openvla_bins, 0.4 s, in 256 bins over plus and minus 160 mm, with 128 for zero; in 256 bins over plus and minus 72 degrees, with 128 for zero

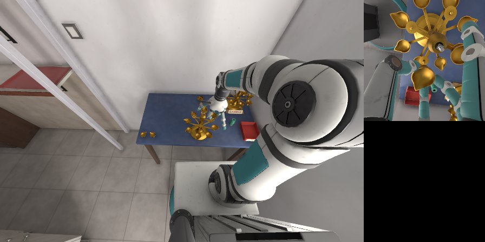R 190 -37 736, -1 55 84, 70 -59 39, 33, tips 0 -26 146, 93 -30 144, 14 19 146, -14 19 146, -100 -32 140. Base. Camera 846, 0 -55 -83

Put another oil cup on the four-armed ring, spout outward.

126 138 144 125 128 126 29 128 128 128 128 128 128 128 128 128 128 128 128 128 128 128 128 128 128
